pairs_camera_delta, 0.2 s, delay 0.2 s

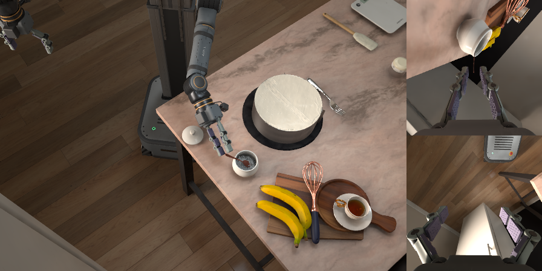R -535 -270 1220, 1 47 88, 99 12 -7, 106. L 68 43 1275, 41 91 -4, 64 -32 -70, 26. Camera 1245, -1 -47 -88

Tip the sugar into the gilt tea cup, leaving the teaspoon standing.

R: position x=+0 y=+1 z=+0 rotation rx=+0.0 ry=-0.1 rz=+0.0 grip=+1 | L: position x=+7 y=+16 z=+0 rotation rx=+0.1 ry=+0.5 rz=+0.9 grip=-26
